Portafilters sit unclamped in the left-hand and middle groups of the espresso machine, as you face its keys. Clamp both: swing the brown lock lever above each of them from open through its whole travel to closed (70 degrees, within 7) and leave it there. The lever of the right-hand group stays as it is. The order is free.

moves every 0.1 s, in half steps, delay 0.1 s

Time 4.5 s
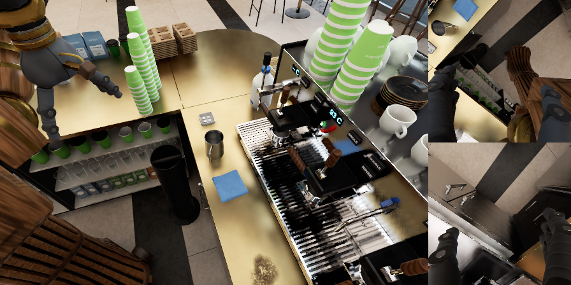C552 R461668160500600500548500588126t500425645i523574647m500574647r477574647e391638199 L428582340500600500452500412126t500576645i523426647m500426647r477426647e378533409

hold
L517502504502502499500
L546506511502508499500
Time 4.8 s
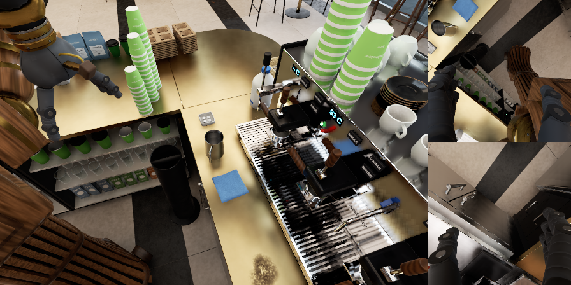C552 R461668160500600500548500588126t500425645i523574647m500574647r477574647e391638199 L428582340500600500452500412126t500576645i523426647m500426647r477426647e378533409

L572510518503512497500
L593512527505512496500
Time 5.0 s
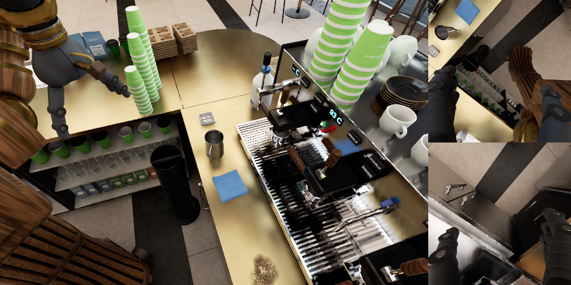C552 R461668160500600500548500588126t500425645i523574647m500574647r477574647e391638199 L435583342501600501448501414126t500576645i523426647m500426647r477426647e384535410

L599510531505512496500
L599506534503512497500
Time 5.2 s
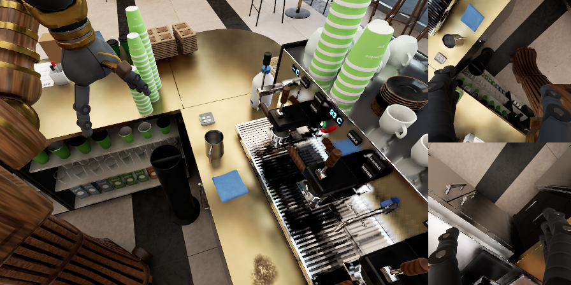C552 R461668160500600500548500588126t500425645i523574647m500574647r477574647e391638199 L443584344502600502446503416126t500576645i523426647m500426647r477426647e393539412

R497498500 L596504534502512496500
L595504535503512495500
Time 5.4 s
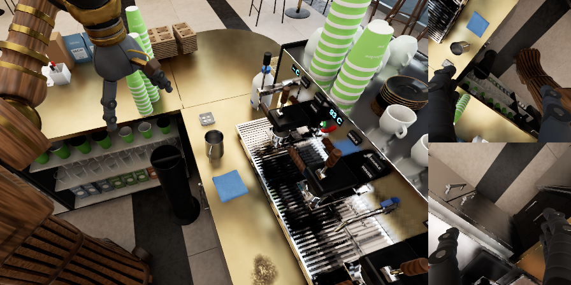C552 R462668160500600500548500588126t500425645i523574647m500574647r477574647e391638199 L457585349502600503441504419126t500576645i523426647m500426647r477426647e401543413

L595504538503512495500
L596504540503512495500
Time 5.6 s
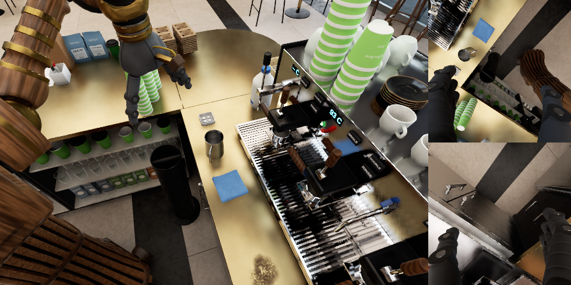C552 R461668160500600500548500588126t500425645i523574647m500574647r477574647e391638199 L467586353504600504437505422126t500576645i523426647m500426647r477426647e406545412

L599506540502510496500
L597506541502510496500
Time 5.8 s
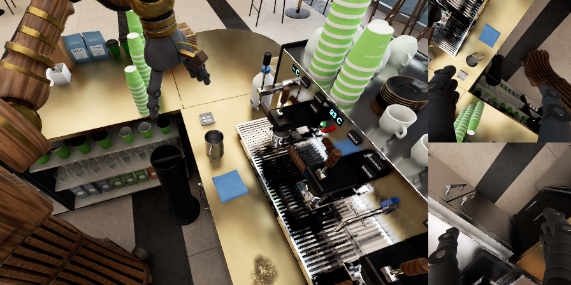C552 R461668160500600500548500588126t500425645i523574647m500574647r477574647e391638199 L478587358505600504434506425126t500576645i523426647m500426647r477426647e410545411

L596506542502510496500
L594506541502510496500
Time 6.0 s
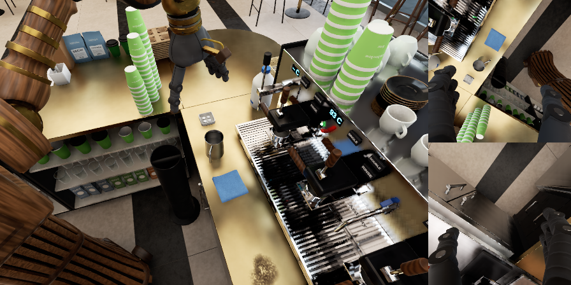C552 R462668160500600500548500588126t500425645i523574647m500574647r477574647e391638199 L489588363506600504431507428126t500576645i523426647m500426647r477426647e414543408

L594508541502510496500
L596510542502510496500
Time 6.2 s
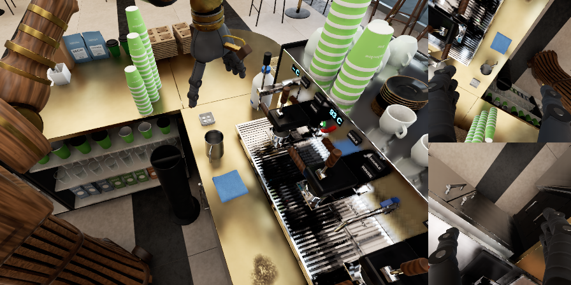C552 R461668160500600500548500588126t500425645i523574647m500574647r477574647e391638199 L497589366506600504429507430126t500576645i523426647m500426647r477426647e418540404

L597516541500510497500
L596520540499510496500
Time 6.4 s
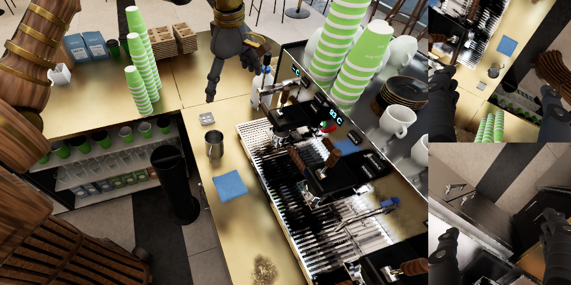C552 R461668160500600500548500588126t500425645i523574647m500574647r477574647e391638199 L510590372507600504426508433126t500576645i523426647m500426647r477426647e423538399

L593528539499508496500
L590534539497508497500
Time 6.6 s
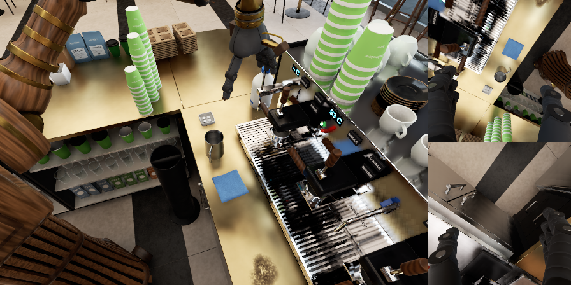C552 R461668160500600500548500588126t500425645i523574647m500574647r477574647e391638199 L518593376507600503424508435126t500576645i523426647m500426647r477426647e430538393

L585544533497510497500
L577558527496510498500
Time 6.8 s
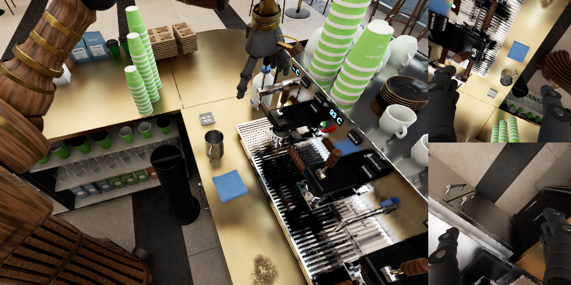C552 R461668160500600500548500588126t500425645i523574647m500574647r477574647e391638199 L530598381508600502422507438126t500576645i523426647m500426647r477426647e438540386

L559560518497510500500
L539552509499506498500
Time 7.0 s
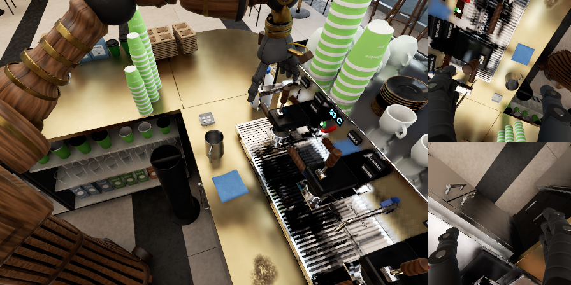C552 R461668160500600500548500588126t500425645i523574647m500574647r477574647e391638199 L538605384507600500420505441126t500576645i523426647m500426647r477426647e446545380

L521534503497504497500
L506514500
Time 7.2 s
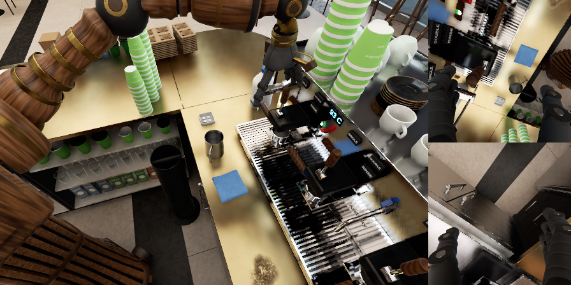C552 R462668160500600500548500588126t500425645i523574647m500574647r477574647e391638199 L542611385507600499419505442126t500576645i523426647m500426647r477426647e451550377

hold
L497496500
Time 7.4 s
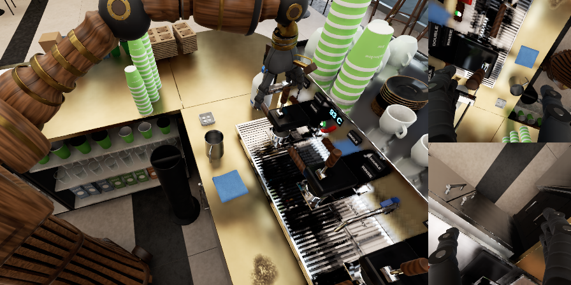C552 R462668160500600500548500588126t500425645i523574647m500574647r477574647e391638199 L542612385508600498418505443126t500576645i523426647m500426647r477426647e452551376

hold
hold
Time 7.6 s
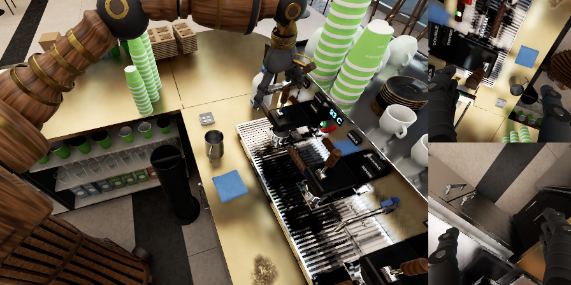C552 R461667160500600500548500588126t500425645i523574647m500574647r477574647e391638199 L542611385508600498418506443126t500576645i523426647m500426647r477426647e452551376

L522518498
L539536493498500501500
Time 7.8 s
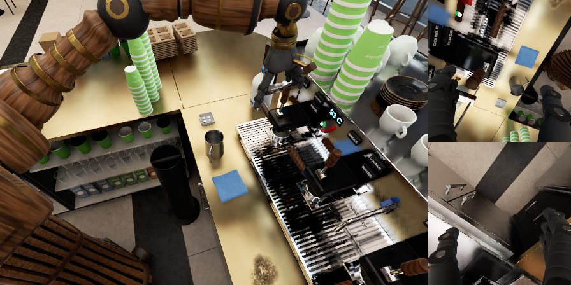C552 R461668160500600500548500588126t500425645i523574647m500574647r477574647e391638199 L542611385508600498418506443126t500576645i523426647m500426647r477426647e452551377

L524534488498502501500
L494520487
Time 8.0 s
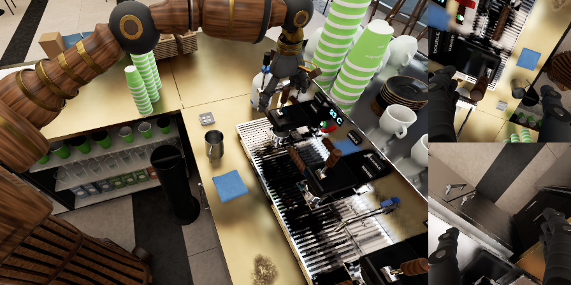C552 R461667160500600500548500588126t500425645i523574647m500574647r477574647e391638199 L547616384507600498418505443126t500576645i523426647m500426647r477426647e457557371

L464502488498500501500
L444492489498498501500
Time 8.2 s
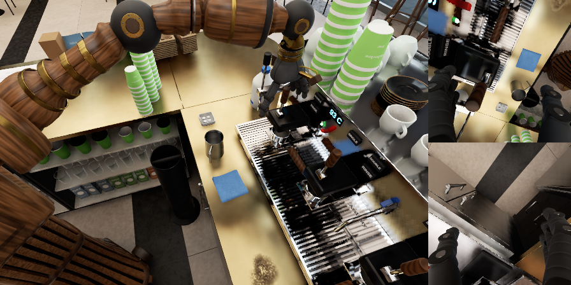C552 R462668160500600500548500588126t500425645i523574647m500574647r477574647e391638199 L546619382507600498418504443126t500576645i523426647m500426647r477426647e457556372

L435492484497496503500
L432498478494496505500
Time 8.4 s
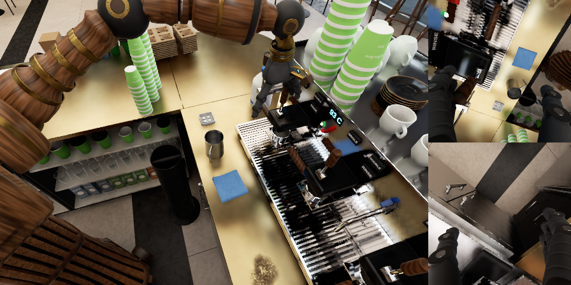C552 R461668160500600500548500588126t500425645i523574647m500574647r477574647e391638199 L539617381506600497418503443126t500576645i523426647m500424646r477426647e452551378

L434508477491496511500
L437518477487496513500m500503501
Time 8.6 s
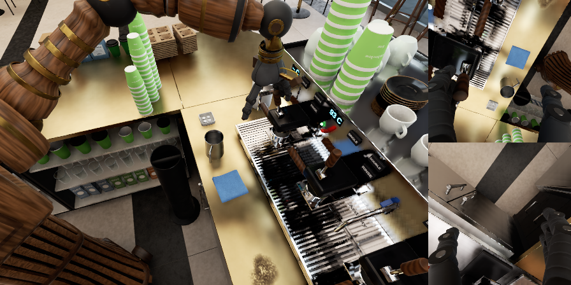C552 R461667160500600500548500588126t500425645i523574647m500574647r477574647e391638199 L531618378504600494419500441126t500576645i523426647m500423645r477426647e445548384

L445528481486496512500m500505502
L456532485486496512500
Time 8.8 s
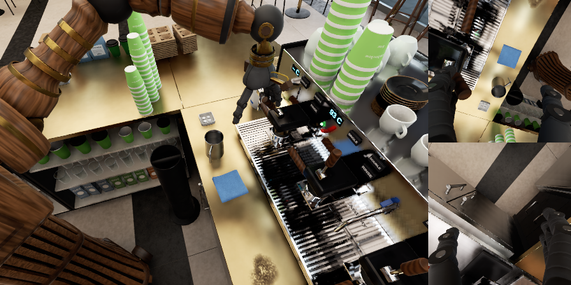C552 R462668160500600500548500588126t500425645i523574647m500574647r477574647e391638199 L525620376500599489420494440126t500576645i523426647m500423645r477425646e441549391

L470530492491496511500m500505502
L483524496495498507500m500505502
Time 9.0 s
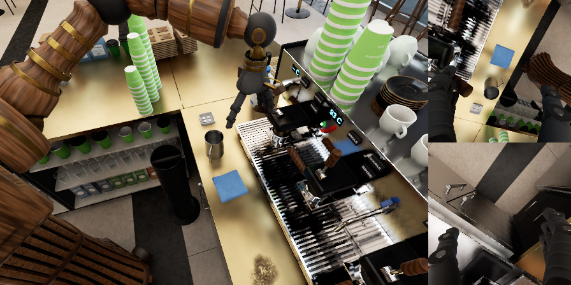C552 R461667161500600500548500588126t500425645i523574647m500574647r477574647e391638199 L520624374496599485422488439126t500576645i523426647m500425646r477425646e439551395

L493514495
Lm500502501
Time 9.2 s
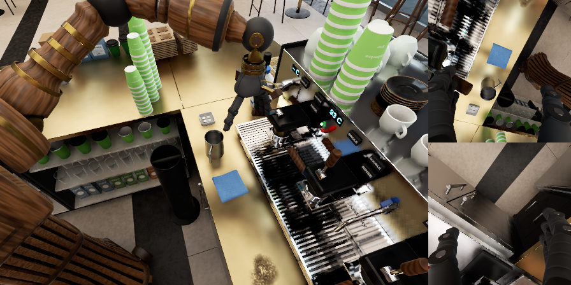C552 R461667160500600500548500588126t500425645i523574647m500574647r477574647e391638199 L519626374495599484422486439126t500576645i523426647m500425646r477426646e439553397

hold
Lm500505502
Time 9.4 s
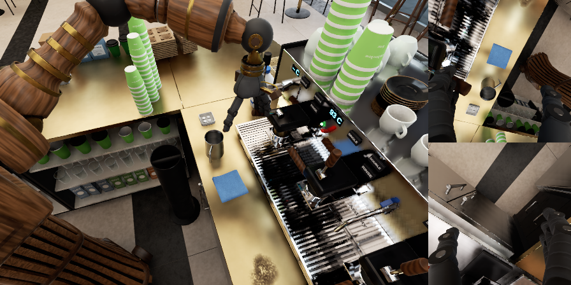C552 R461668160500600500548500588126t500425645i523574647m500574647r477574647e391638199 L519626374496599484422487439126t500576645i523426647m500424646r477425646e439553397

L501504502
L516492492496504495500
L538478476494508490500m500505502
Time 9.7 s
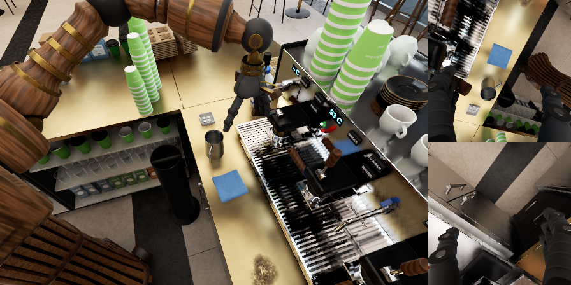C552 R461668160500600500548500588126t500425645i523574647m500574647r477574647e391638199 L519626373496599484422487439126t500576645i523426647m500425646r477425646e439553397

L558472457493512485500m500501501r500502501
L569474439493514482500m500499499r500501500
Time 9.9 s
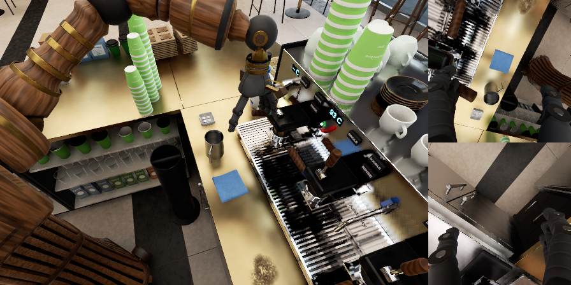C552 R461667161500600500548500588126t500425645i523574647m500574647r477574647e391638199 L525623370500598482419489443126t500576645i523426647m500428647r477425646e440551394

L574480430492514481500m500498499
L576486429490514479500
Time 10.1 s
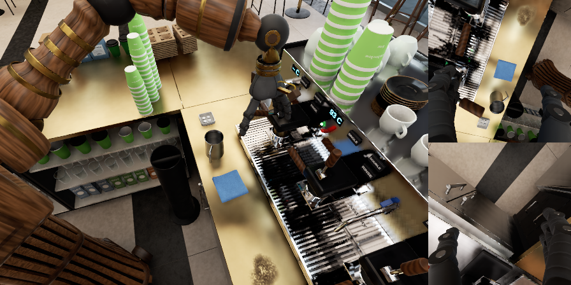C552 R461667160500600500548500588126t500425645i523574647m500574647r477574647e391638199 L531621365504598480416492446126t500576645i523426647m500428647r477426647e445548385

L573492428490514479500
L570496428489514481500
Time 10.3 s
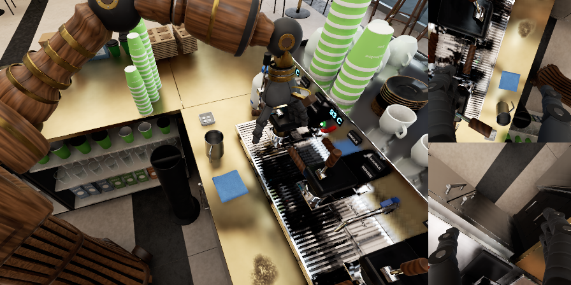C552 R461668160500600500548500588126t500425645i523574647m500574647r477574647e391638199 L541619355511596475412498452126t500576645i523426647m500427647r477427646e450547377

L570498425489514481500
L569500424489516481500
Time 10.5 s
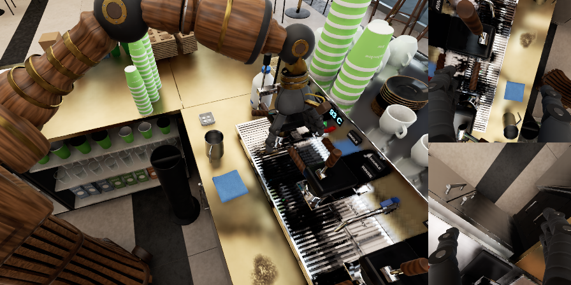C552 R461668160500600500548500588126t500425645i523574647m500574647r477574647e391638199 L547619349515595472410501456126t500576645i523426647m500427647r477426646e454548368

L556500432490514485500
L540498451493510488500
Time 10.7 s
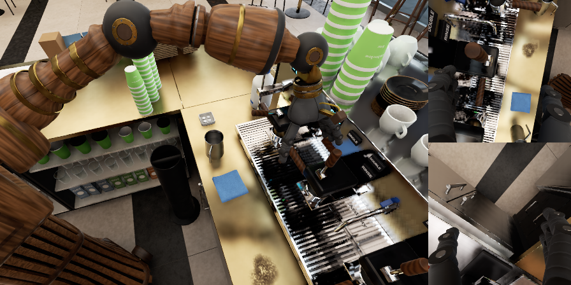C552 R461668160500600500548500588126t500425645i523574647m500574647r477574647e391638199 L557619338520592466407507463126t500576645i523426647m500427647r477426646e459552360

L522496474495504491500
hold
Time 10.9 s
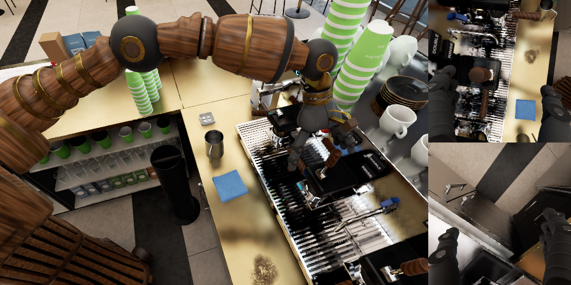C552 R462668160500600500548500588126t500425645i523574647m500574647r477574647e391638199 L560619334522591464407509465126t500576645i523426647m500427647r477426646e462556355

R497496503
hold
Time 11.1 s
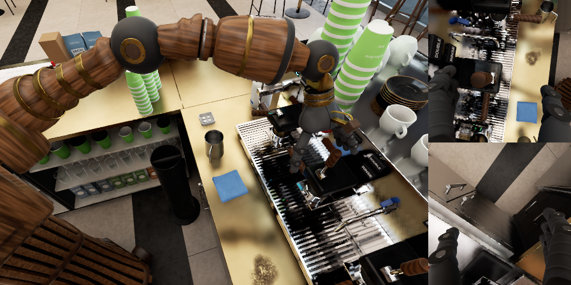C552 R462668160500600500548500588126t500425645i523574647m500574647r477574647e391638199 L561619333523590464407510465126t500576645i523426647m500427647r477426646e462557354

hold
hold
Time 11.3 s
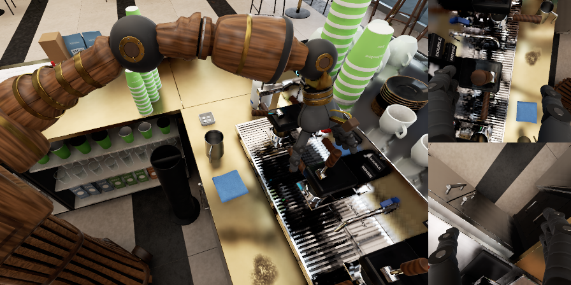C552 R461667161500600500548500588126t500425645i523574647m500574647r477574647e391638199 L561619333524590463407510465126t500576645i523426647m500427647r477426646e462556355

L481504495500502500500
L457506492500504500500
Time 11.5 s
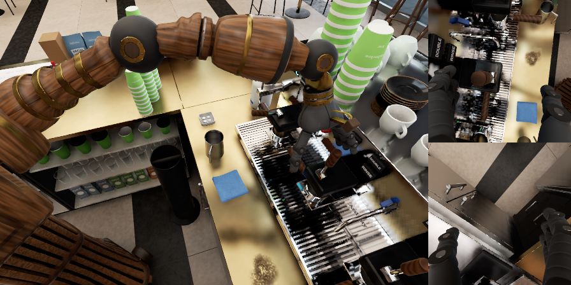C552 R462668160500600500548500588126t500425645i523574647m500574647r477574647e391638199 L561619333524590463407510465126t500576645i523426647m500427647r477426646e462556355

L442500486500504500500
L438496479
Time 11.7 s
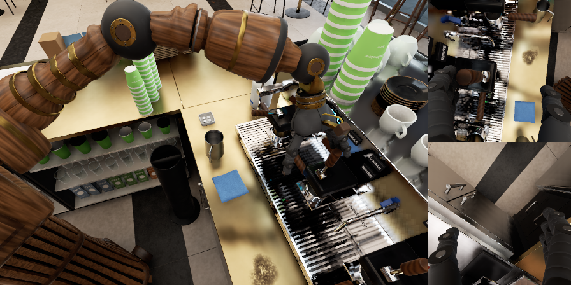C552 R462668160500600500548500588126t500425645i523574647m500574647r477574647e391638199 L556620331523590463406510467126t500576645i523426646m500427647r477426646e459551358

L436502473503502500500
L437512469i500503501
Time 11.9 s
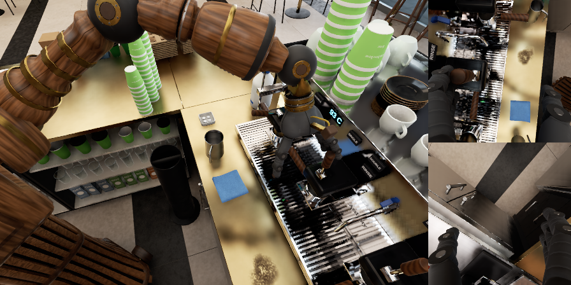C552 R461667161500600500548500588126t500425645i523574647m500574647r477574647e391638199 L549620329523590463406511467126t500576645i523424646m500427647r477426646e455545362

L442524471501502502500
L448532473i500502501
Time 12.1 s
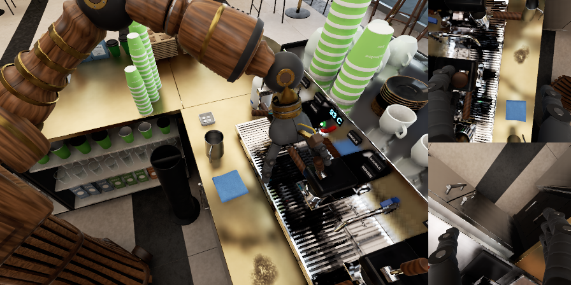C552 R461667160500600500548500588126t500425645i523574647m500574647r477574647e391638199 L542622326523590464406511468126t500576645i523425646m500423645r477426646e451541366

L458536478500502503500m500505502
L470534483
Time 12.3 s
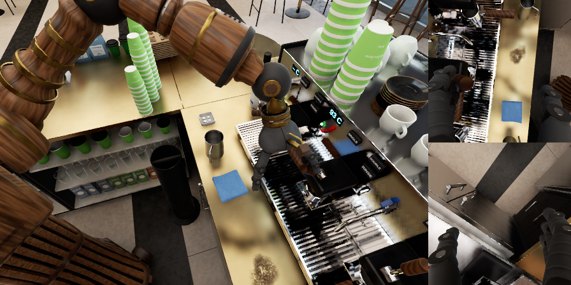C552 R461667160500600500548500588126t500425645i523574647m500574647r477574647e391638199 L538624324523590464406511468126t500576645i523426646m500422645r477426646e449539368

L481528490500502503500i500499500m500506503
L491522495i500499500m500506503
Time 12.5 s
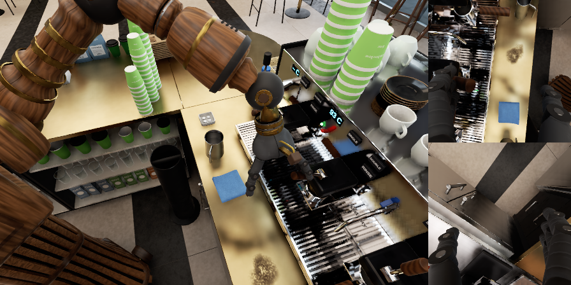C552 R461667160500600500548500588126t500425645i523574647m500574647r477574647e391638199 L534629321522591464406510468126t500576645i523427647m500425646r477426646e448539369

L494512500m500502501
hold
